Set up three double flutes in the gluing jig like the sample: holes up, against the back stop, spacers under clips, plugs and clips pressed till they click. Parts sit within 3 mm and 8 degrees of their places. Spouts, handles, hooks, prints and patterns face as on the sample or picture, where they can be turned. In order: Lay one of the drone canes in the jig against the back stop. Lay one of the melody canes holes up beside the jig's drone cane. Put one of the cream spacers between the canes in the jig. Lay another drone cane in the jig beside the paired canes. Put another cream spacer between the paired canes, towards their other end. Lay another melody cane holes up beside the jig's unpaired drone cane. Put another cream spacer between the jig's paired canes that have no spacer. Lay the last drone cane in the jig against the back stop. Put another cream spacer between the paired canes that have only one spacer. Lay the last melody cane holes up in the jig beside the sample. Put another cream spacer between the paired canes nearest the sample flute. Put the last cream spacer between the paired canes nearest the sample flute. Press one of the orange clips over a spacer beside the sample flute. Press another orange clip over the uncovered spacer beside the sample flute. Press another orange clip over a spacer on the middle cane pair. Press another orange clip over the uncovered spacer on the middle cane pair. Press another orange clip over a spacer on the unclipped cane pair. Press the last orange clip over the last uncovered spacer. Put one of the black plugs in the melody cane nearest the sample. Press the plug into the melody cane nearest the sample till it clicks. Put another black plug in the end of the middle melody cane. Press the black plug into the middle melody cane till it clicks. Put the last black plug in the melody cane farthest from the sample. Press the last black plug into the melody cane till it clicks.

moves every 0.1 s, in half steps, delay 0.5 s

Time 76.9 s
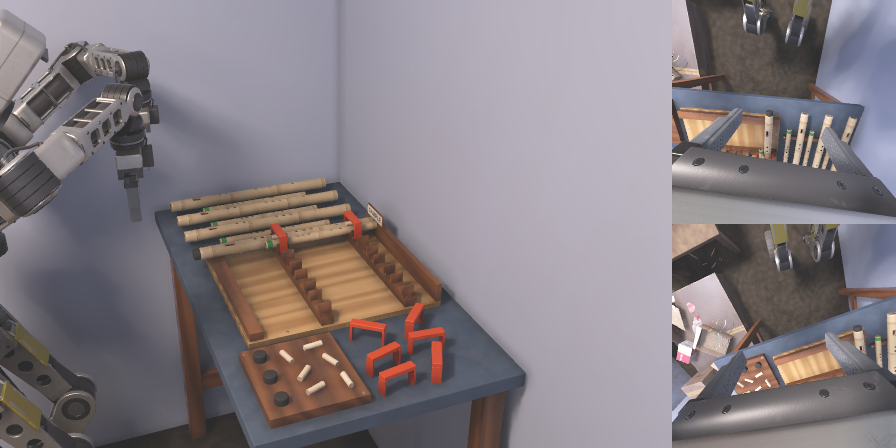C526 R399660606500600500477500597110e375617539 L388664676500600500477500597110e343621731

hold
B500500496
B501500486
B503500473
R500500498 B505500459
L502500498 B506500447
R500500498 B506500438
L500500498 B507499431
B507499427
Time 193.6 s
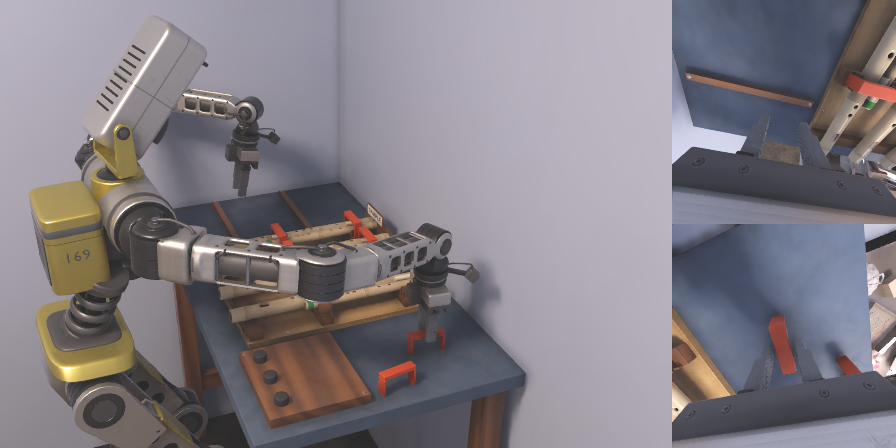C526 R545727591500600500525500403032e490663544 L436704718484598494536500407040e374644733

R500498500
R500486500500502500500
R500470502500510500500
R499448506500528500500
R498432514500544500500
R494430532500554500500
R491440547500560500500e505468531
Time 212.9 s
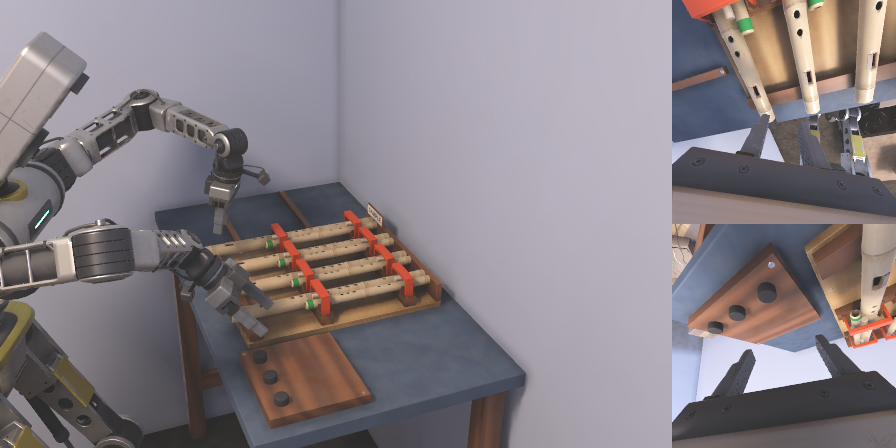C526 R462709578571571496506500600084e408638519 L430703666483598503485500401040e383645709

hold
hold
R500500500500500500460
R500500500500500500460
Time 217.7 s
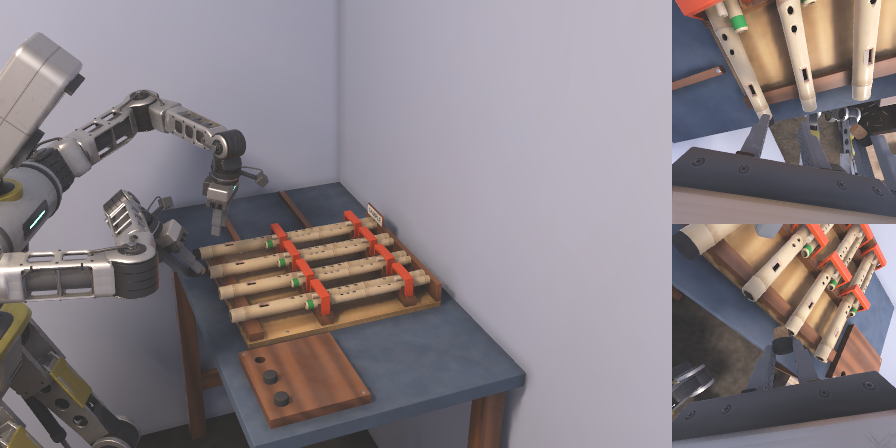C526 R418711631559579516578448465026e408666553 L429703665483598503485500401040e383645709

R527526511526522503500
R516510504512510501500
R504502500
hold
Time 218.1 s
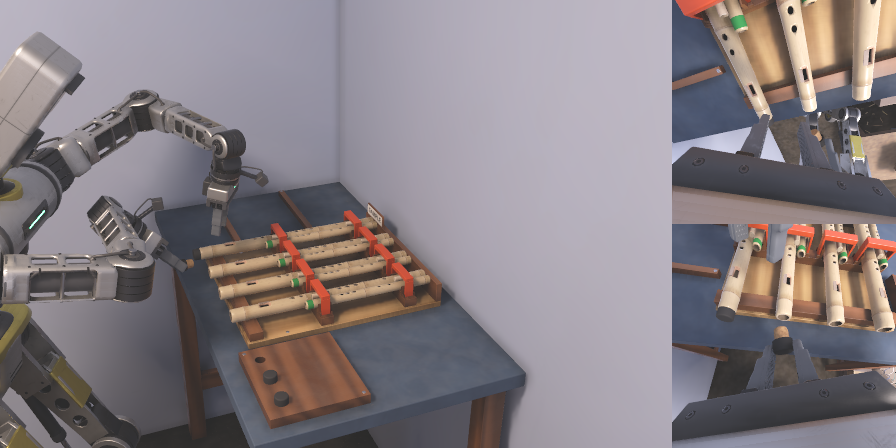C526 R410719646564574523553480417026e402677566 L429703665483598503485500401040e383645709

hold
R508500503
R518498504
R519498506
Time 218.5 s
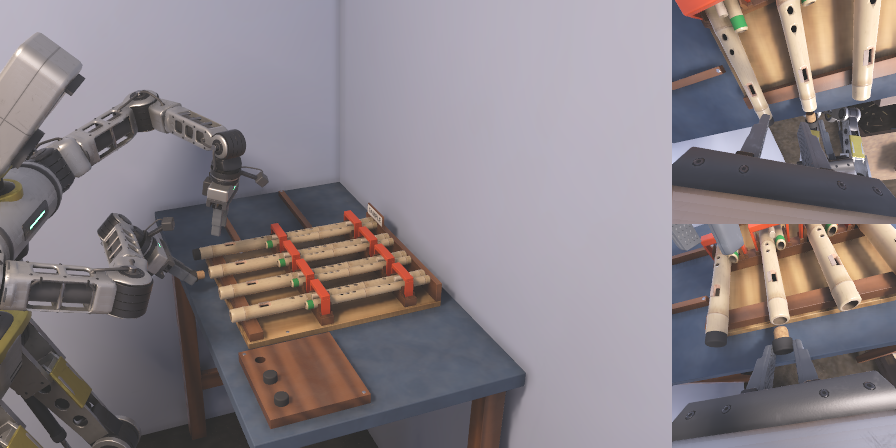C526 R415726648566571526536500407026e400684566 L429703665483598503485500401040e383645709

R517500506
R517500506
R519500506
hold
R510502503500500498500
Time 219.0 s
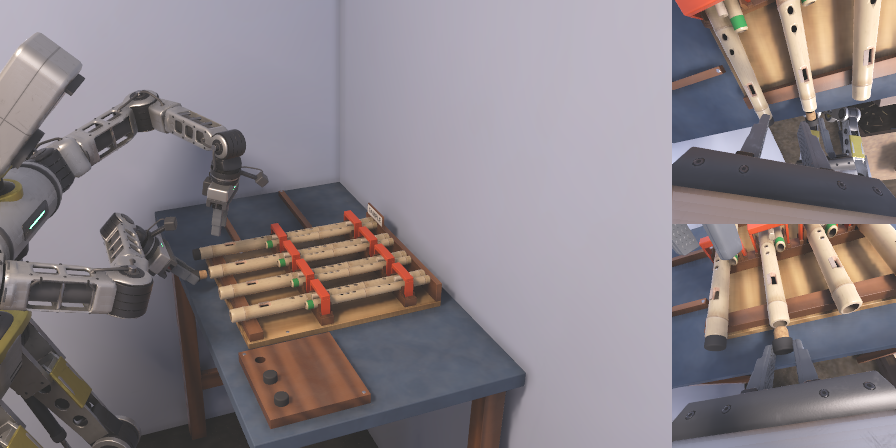C526 R416726649566571526536500407026e400684566 L429703665483598503485500401040e383645709

hold
hold
R500500500
hold
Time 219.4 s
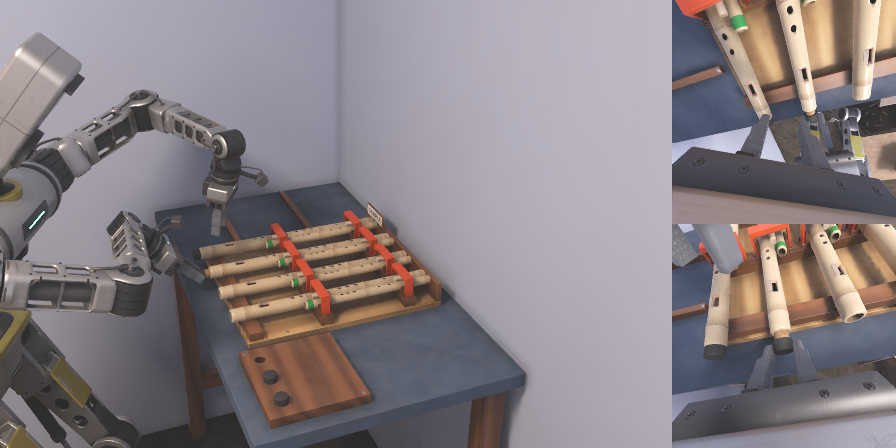C526 R419726650566571526536500407026e400683566 L429703665483598503485500401040e383645709

hold
hold
R500500500500500500512
hold
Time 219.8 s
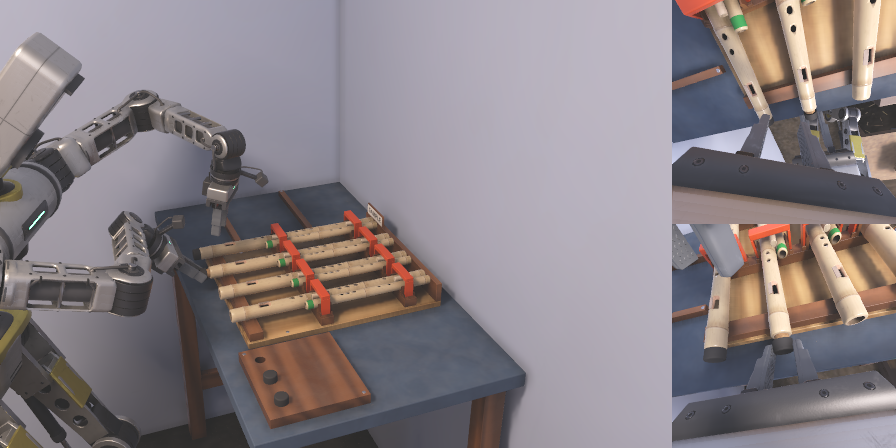C526 R420726650566570526536500407026e400683566 L429703665483598503485500401040e383645709

hold
R492502497
R483502492
R479502490
R481502488500502500500
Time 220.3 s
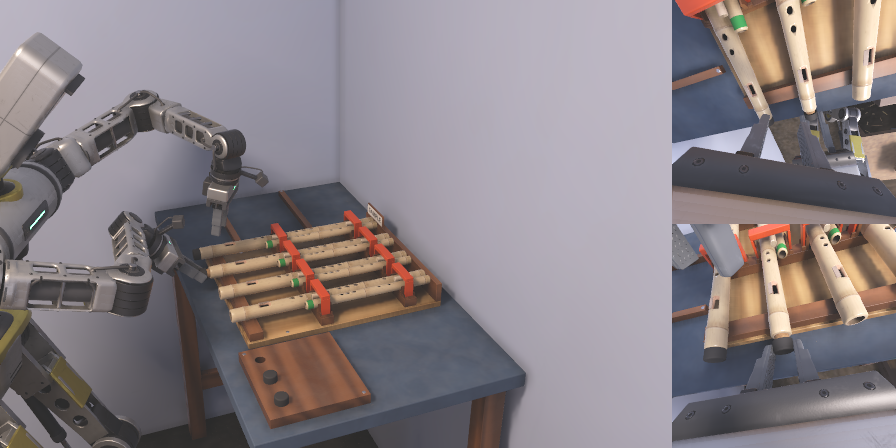C526 R420726650566570526536500407038e400683566 L429703665483598503485500401040e383645709

R492500483
R505500476
R515500476
R516500482
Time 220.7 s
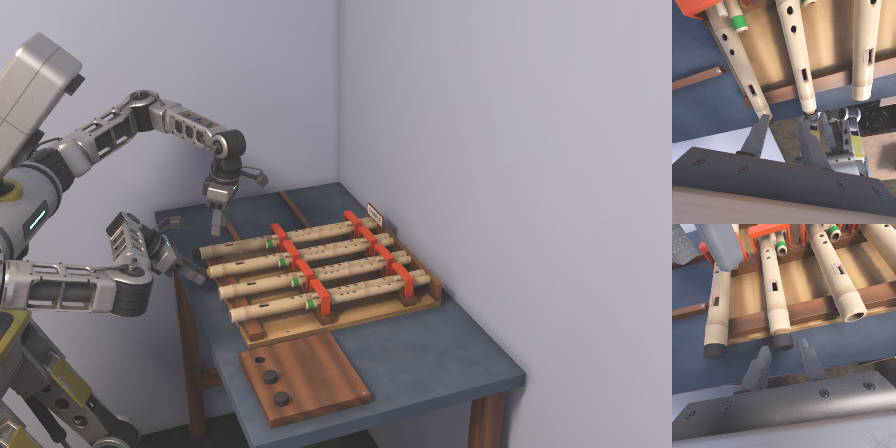C526 R418726650566570526536500407038e400684566 L429703665483598503485500401040e383645709

R517500492
R518500502
R526498505
R540496507
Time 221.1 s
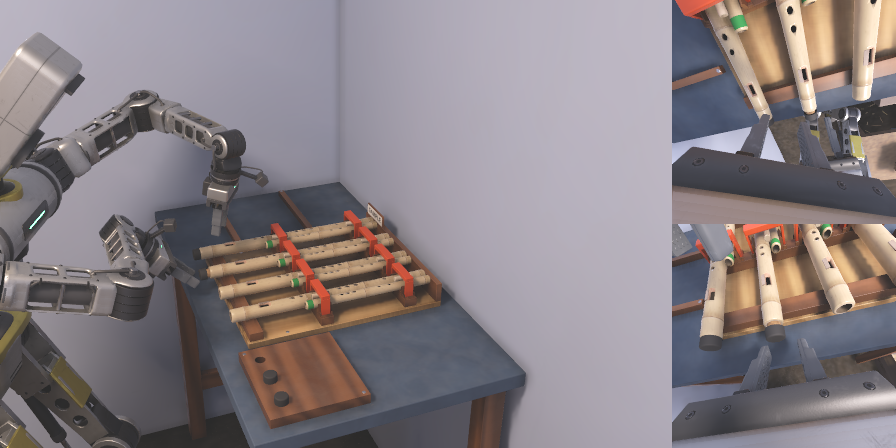C526 R416726647566570525536500407038e401684563 L429703665483598503485500401040e383645709

R546496505
R546498505500504498500
R544498503
hold
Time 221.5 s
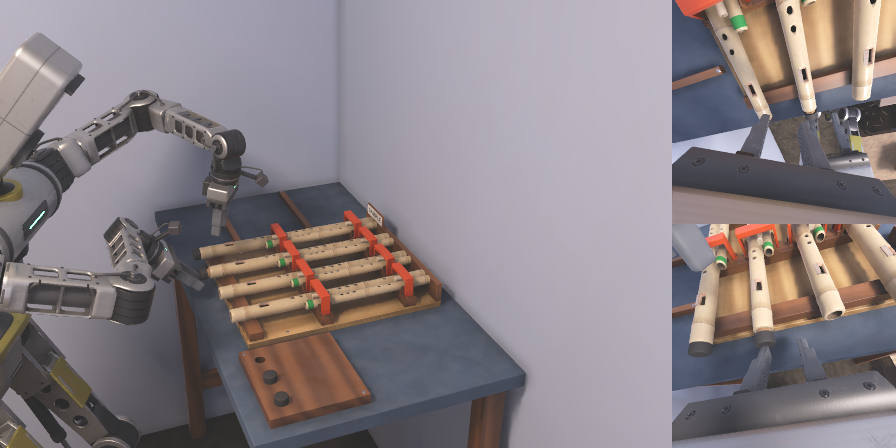C526 R419726644566571526536500407038e402684560 L429703665483598503485500401040e383645709

R527502495
R503504492
R497508494
R494504499
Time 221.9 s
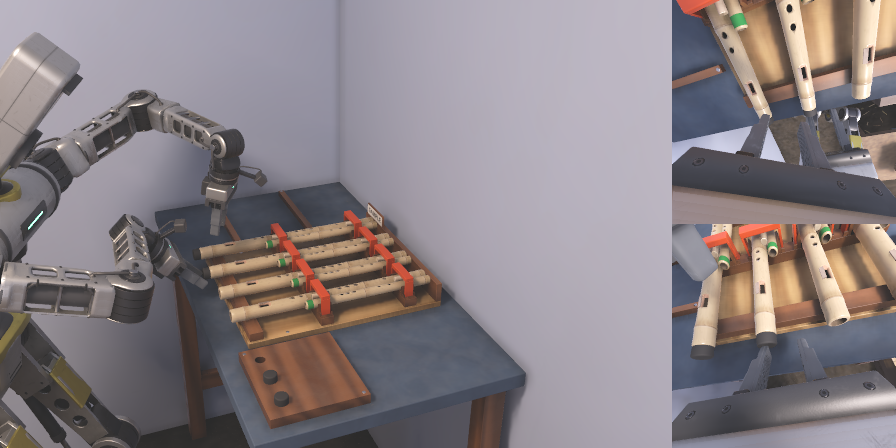C526 R421726645563573527539500408038e403683560 L429703665483598503485501401040e383645709

hold
hold
R487496494500500500504
R478488485496496500500
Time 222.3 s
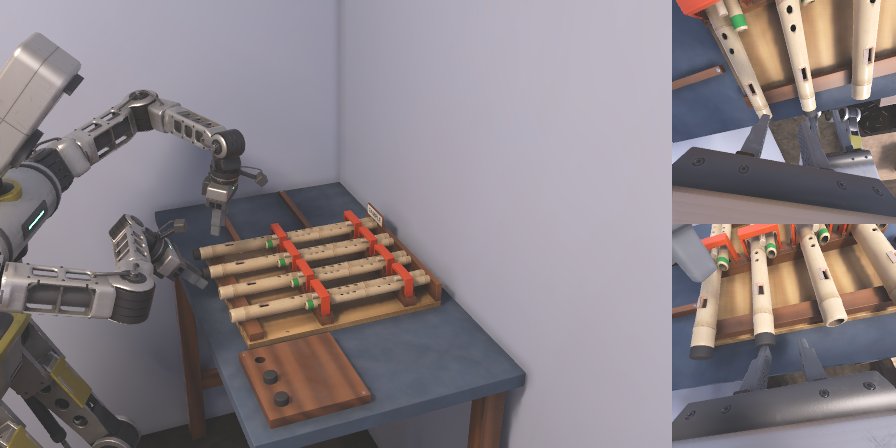C526 R421726644565572526538500407038e403683560 L429703665483598503485500401040e383645709

R492476467476476495500
R518470450453454493500
R540476428439440491500
R552486413435436491500
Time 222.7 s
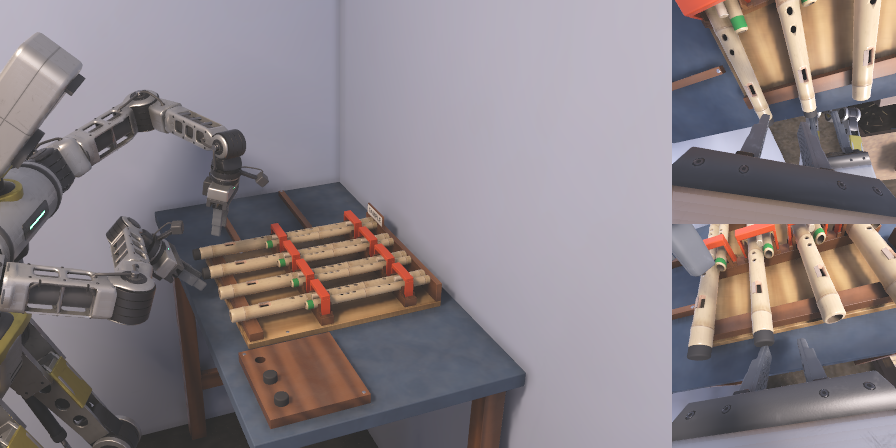C526 R420726644566571525536500407038e403684560 L429703665483598503485500401040e383645709

R557494404433436490500
R557498402433436490500
R559500402435436491500
R561500402437436491500
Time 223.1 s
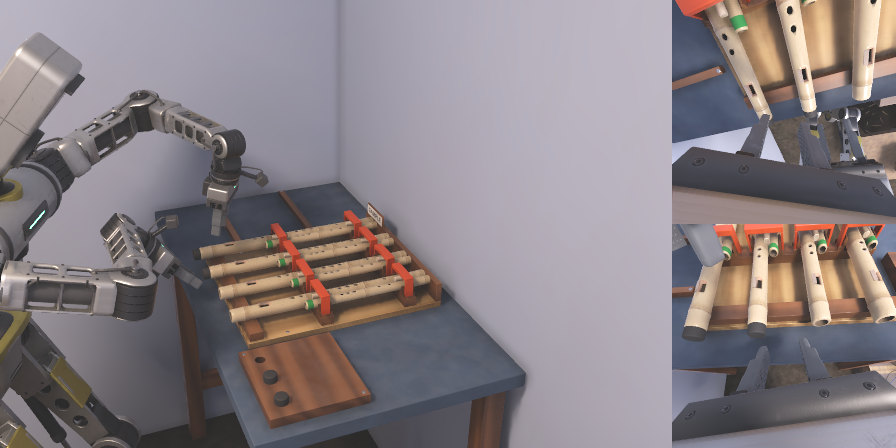C526 R419722637564573524551483416042e406677555 L429703665483598503485500401040e383645709

R561500402437436491500
R559500402435438491500
R561500402435438491500
R563498405435436491500e482446460
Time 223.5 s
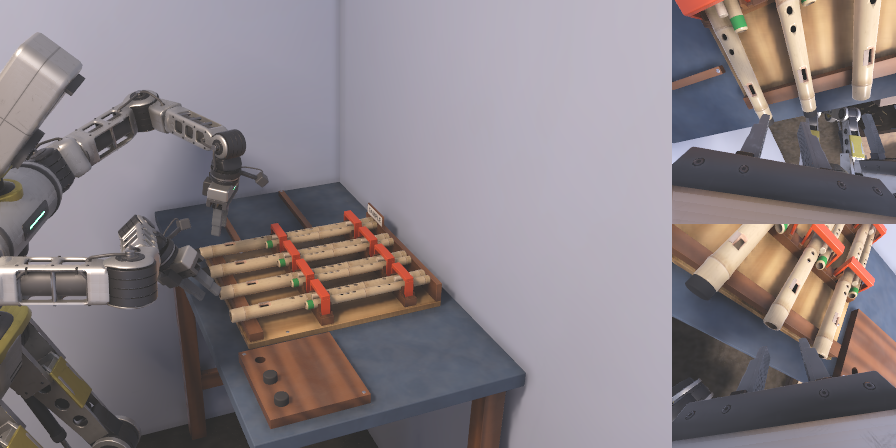C526 R431720617560579516578448466042e410661539 L429704665483598503485500401040e383645709

R561498402435436491500e482450466
R561498404435438491500e482460468
R559502408437438491500e485486458
R556504418441442491500e486514444
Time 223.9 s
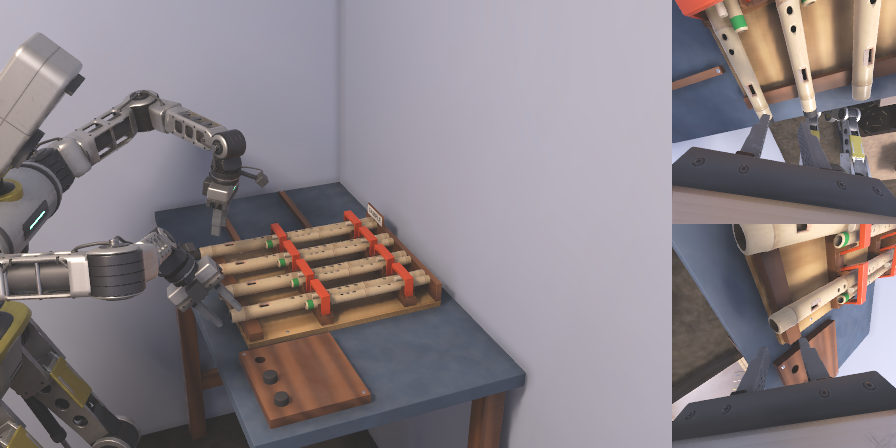C526 R442720599560580508577440523042e409649526 L429703665483598503485500401040e383645709

R541508438453452493500e491524455
R525512461464466494500e495526471
R512508481480482496500e498518484
hold
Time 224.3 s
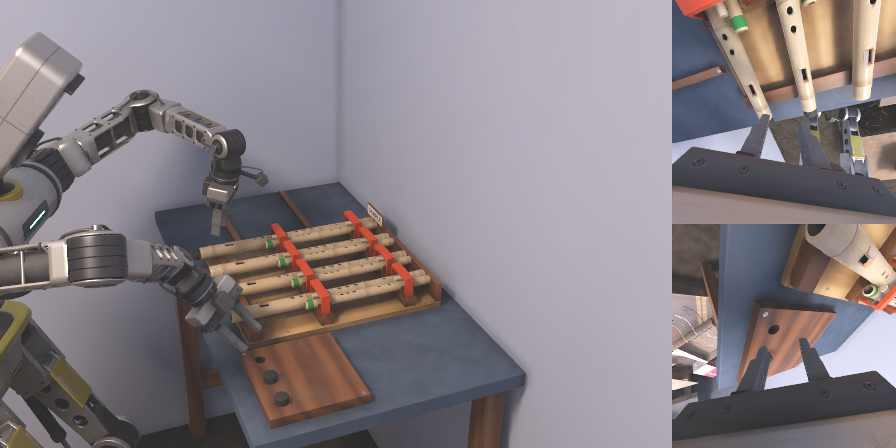C526 R457720575565576497544465583042e405639518 L429703665483598503485500401040e383645709

hold
hold
hold
R500500500
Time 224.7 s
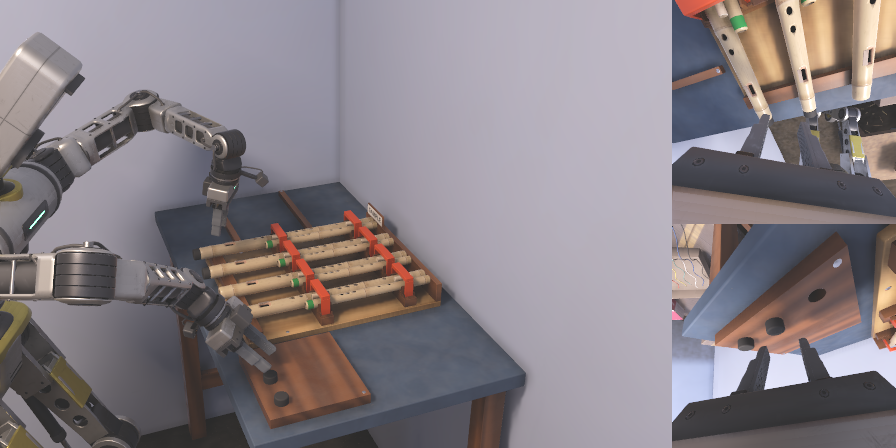C526 R466721562570571495510497600042e403643509 L429703665483598503485500401040e383645709

R500506500
R500516500
R500524500
R500528500
R500526500
R500520500
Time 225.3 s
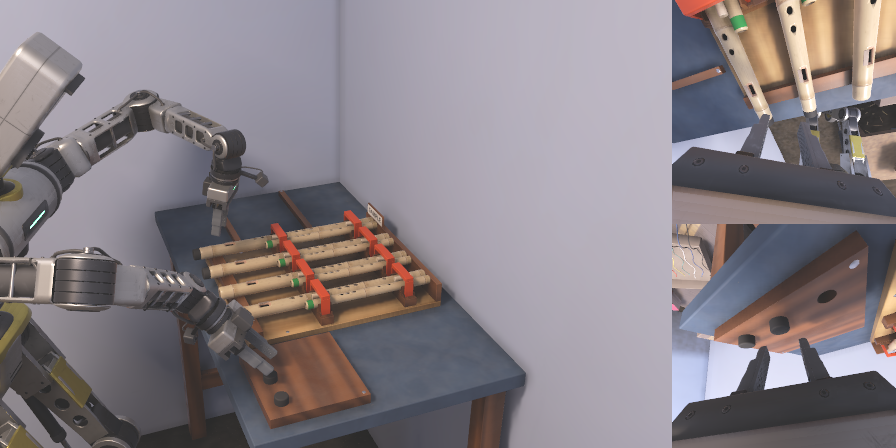C526 R466722561571570495507500600042e403644508 L429704665483598503485500401040e383645709

R500512500
hold
hold
hold
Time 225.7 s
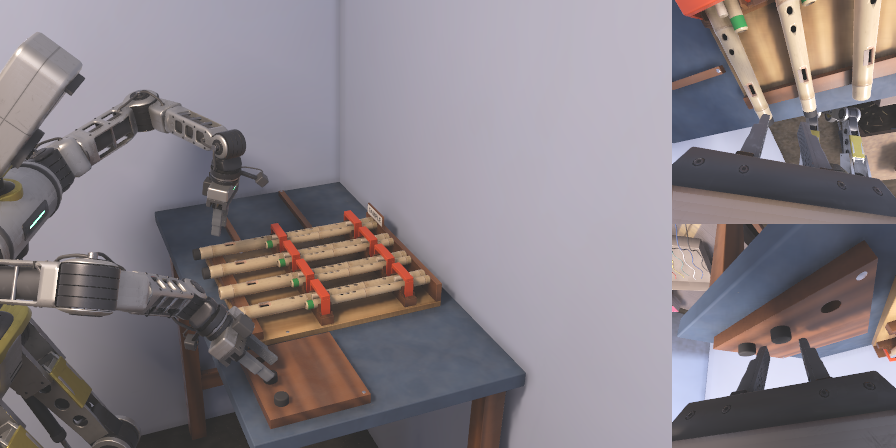C526 R467726561571570495507500600042e404647509 L429703665483598503485500401040e383645709

R500500500500500502472
hold
R500500500500500500500
hold
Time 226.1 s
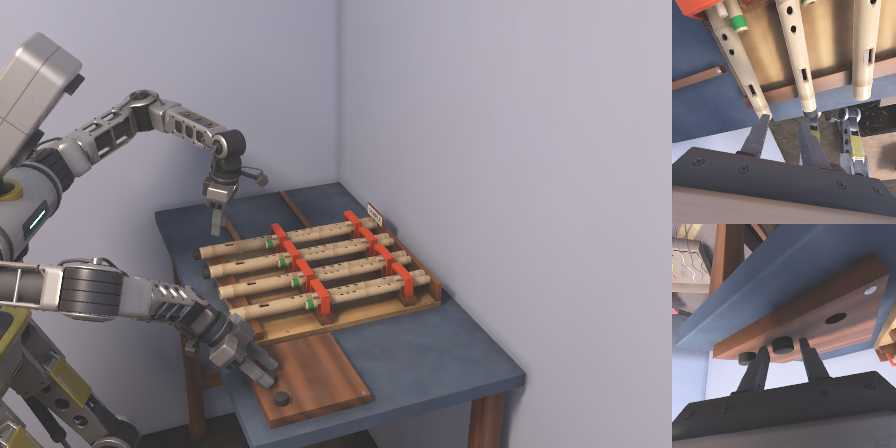C526 R466729561571570495507500600042e404649509 L429703665483598503485500401040e383645709

hold
hold
R500494500
R500486500
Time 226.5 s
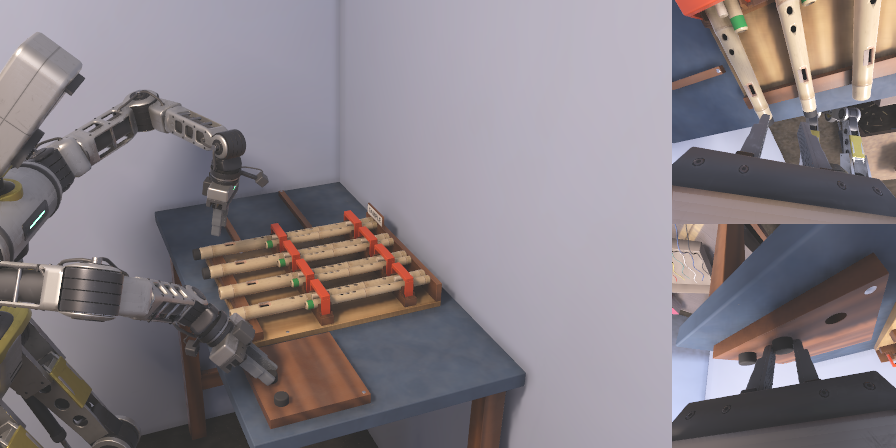C526 R467729561570571495507500600026e404649509 L429703665483598503485500401040e383645709

R500472500
R500462500
R491462511512512501500
R472472531534532506500
R454484553551550508500
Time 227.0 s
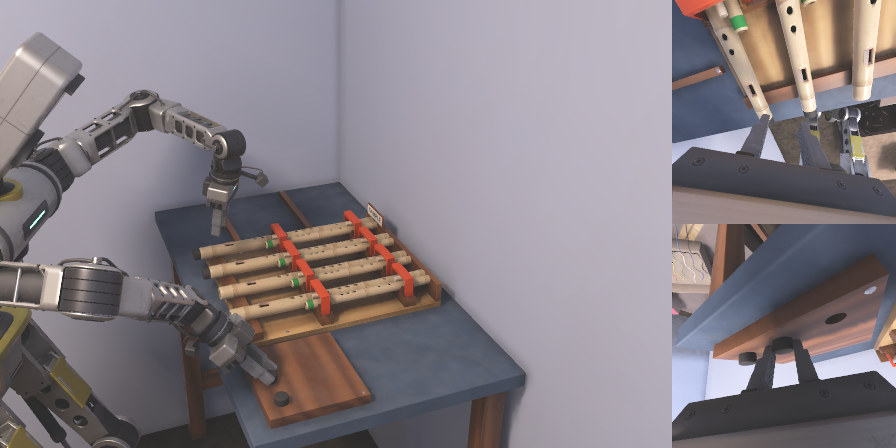C526 R466729561570571495507500600026e404649509 L429704665483598503485500401040e383645709

R440494570561560509500
R433500579565564509500e515532526
R430500581565566509500
R430500583565566511500
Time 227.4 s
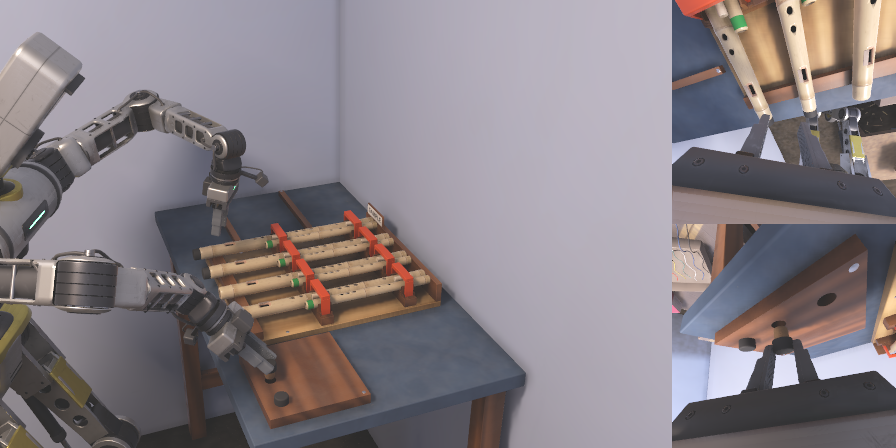C526 R466722562570571495510497599026e403645508 L429703665483598503485500401040e383645709

R430502583565564511500
R432502583565564509500
R432502583565564509500
R434500583567566510500
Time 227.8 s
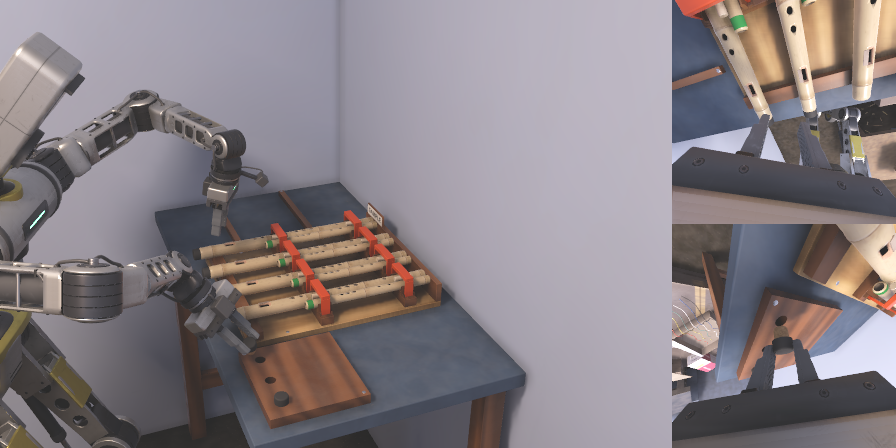C526 R454720575564577499550460577026e405650511 L429703665483598503485500401040e383645709

R434500583567566510500
R436504581567566510500
R441506580567566510500
R458514572565566509500e491544563
